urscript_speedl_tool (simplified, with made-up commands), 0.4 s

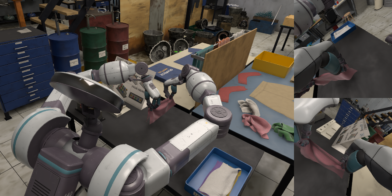R 194 776 1255, 1 100 1, -74 0 67, 0, tips 17 52 151, 28 66 154, 6 66 154. L 68 778 1122, -1 100 0, -75 -1 66, 0, tips 20 -46 154, 29 -64 155, 5 -60 154. Base. Camera 941, 3 53 85, 100 -5 0

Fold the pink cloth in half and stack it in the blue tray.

right: speedl(in_tool([0.158, -0.072, 0.001, 0.00, 0.00, -0.02]), a=5)
right: rq_move(255)
right: set_thumb([0.000, 0.000, 0.000])
right: set_index([0.000, 0.000, 0.000])
right: set_middle([0.000, 0.000, 0.000])
left: speedl(in_tool([0.155, -0.074, 0.000, 0.01, 0.00, 0.00]), a=5)
left: rq_move(255)
left: set_thumb([0.000, 0.000, 0.000])
left: set_index([0.000, 0.000, 0.000])
left: set_middle([0.000, 0.000, 0.000])
set_base([0.000, 0.000, 0.000])
